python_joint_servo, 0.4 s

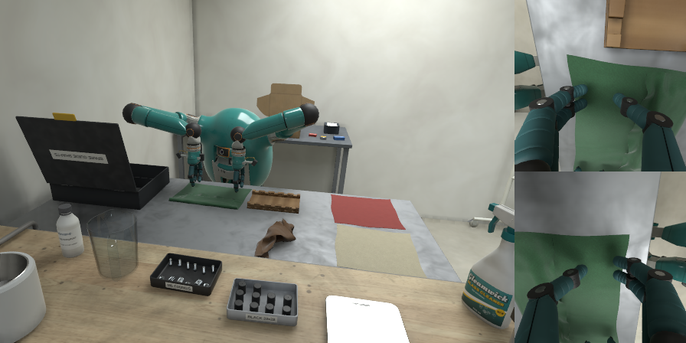R joints 129 65 -87 127 -76 79 88, 390 -101 32, 0 0 -100, -100 -1 0, 36, tips 0 -27 145, 12 26 146, -12 26 146. L joints 141 63 -103 125 -72 70 85, 402 102 31, 1 0 -100, 100 1 1, 36, tips 0 27 146, 12 -26 147, -12 -26 147. Torso joints 369. Base. Camera 1723 395 621, -92 -15 -36, -17 99 3
right.servo_j([2.249, 1.126, -1.515, 2.214, -1.321, 1.381, 1.534])
right.gripper.move(0.036)
right.move_thumb(0.000, -0.027, 0.145)
right.move_index(0.012, 0.026, 0.146)
right.move_middle(-0.012, 0.026, 0.146)
left.servo_j([2.467, 1.105, -1.789, 2.181, -1.258, 1.217, 1.477])
left.gripper.move(0.036)
left.move_thumb(0.000, 0.027, 0.146)
left.move_index(0.012, -0.026, 0.147)
left.move_middle(-0.012, -0.026, 0.147)
torso.move(0.369)
base.move(0.000, 0.000, 0.000)

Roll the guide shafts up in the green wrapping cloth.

right.servo_j([2.234, 1.134, -1.521, 2.277, -1.342, 1.362, 1.586])
right.gripper.move(0.037)
left.servo_j([2.463, 1.114, -1.813, 2.232, -1.284, 1.189, 1.513])
left.gripper.move(0.037)
torso.move(0.371)
